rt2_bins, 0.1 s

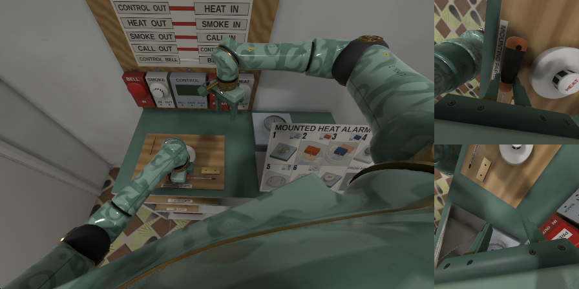R 474 -221 1070, -1 -1 -100, 93 37 -1, 64. L 366 0 883, 0 0 -100, 90 -43 0, 27. Base. Camera 91 -27 1512, 50 -21 -84, -38 -92 0

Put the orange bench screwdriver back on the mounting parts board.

0 128 128 128 128 128 128 107 128 128 126 128 128 128 216 128 128 128
